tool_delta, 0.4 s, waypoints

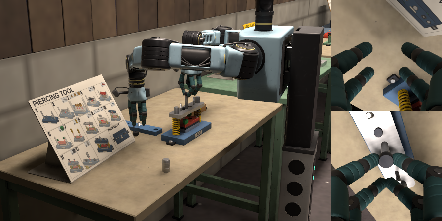R 96 482 1779, -3 100 2, -58 -3 82, 13, tips 18 -15 130, 19 14 131, -19 5 131, -19 -7 131. L -112 545 1612, 0 100 0, -22 1 97, 34, tips 18 25 131, 19 -25 131, -19 -25 131, -19 25 131. Base. Camera 665, 0 30 95, 100 1 0

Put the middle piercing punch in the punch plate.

R500498519500500500487t501506499i498489496m500489495r500509496 L500500500500500500500i500500500m500499500r500500500 B500500500
